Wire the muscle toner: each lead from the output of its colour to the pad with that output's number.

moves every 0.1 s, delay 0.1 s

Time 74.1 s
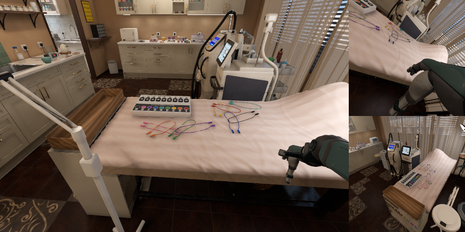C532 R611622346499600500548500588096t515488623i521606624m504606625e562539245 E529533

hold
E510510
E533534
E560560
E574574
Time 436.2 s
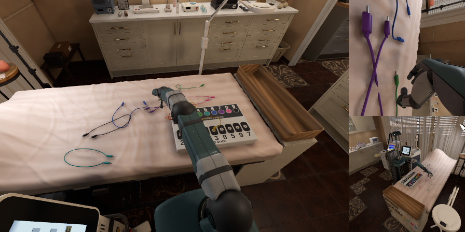C548 R478692467533577555415500552016t517525607i517569608m506544574e512612350 E488549

R498515501
R499513501
R500510500
R500508500
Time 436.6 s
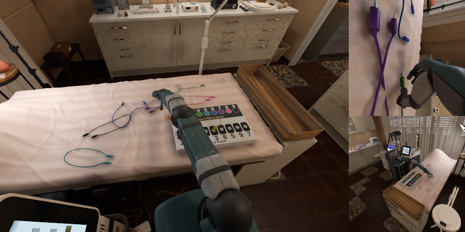C548 R477697467533577555415500552016t517525607i517569608m506544574e512618350 E488549

R500505500
R500502500
hold
hold
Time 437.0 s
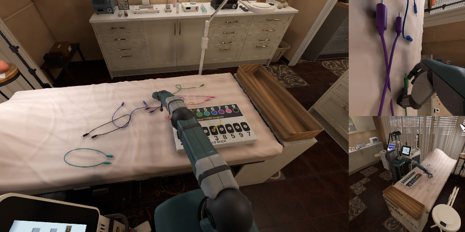C548 R477699468533577555415500552016t517525606i517569608m506544574e512621350 E488549

Rt501505500i501495500
hold
R500501500
Ri500495500
Ri500495500
Rt500497500
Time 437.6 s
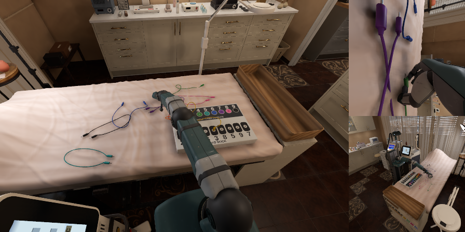C548 R477699468533577555415500552008t517530606i518563608m506544574e511621350 E488549

Ri501495500
Ri501495500
hold
Ri500495500
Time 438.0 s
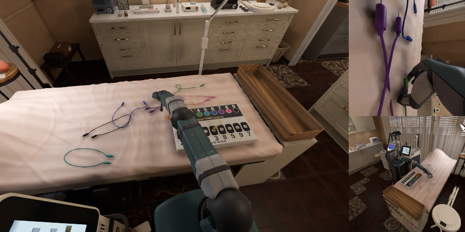C548 R477699468533577555415500552009t517527606i519558608m506544574e511621350 E488549

R501502500500499499500i500495500
hold
Rt500501500i500499500
Rt500505499i500497498m500500498
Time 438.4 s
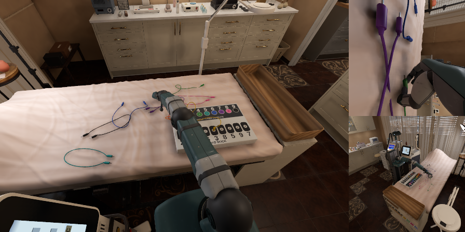C548 R477699468533576555414500551007t517527606i519554608m506544574e511621350 E488549

Rt500509497i501494496m500500497
Rt501509497i502493496m500500497
R500501500m500500497
Rt501505496i501492496m500500497
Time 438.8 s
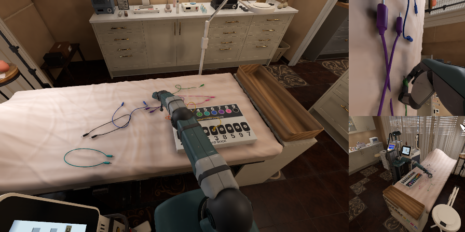C548 R477699468533576555414500551003t517531607i519554607m506544572e511621350 E488549

Rm500500497
Rm500500497
hold
Rm500500497
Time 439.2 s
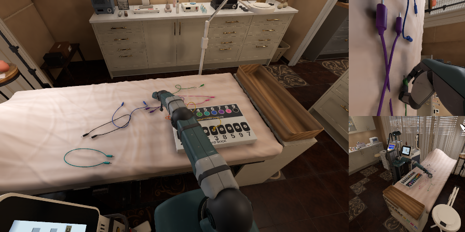C548 R477699468533576555414500551002t518532607i519555608m506544568e511621350 E488549

hold
Rm500500497
hold
hold
Rm500501498
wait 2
R501501497496503502500
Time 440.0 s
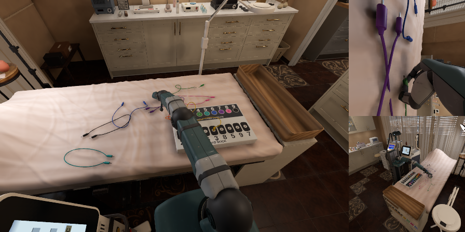C548 R477699468533576555414500551003t518532607i519555608m506545562e511621350 E488549

R502500493493506505500t500503497i502492496
R503498490491508507500
R504497488489510508500t500500498i501495497
R503496488489511508500t500498499i500497498m500500501
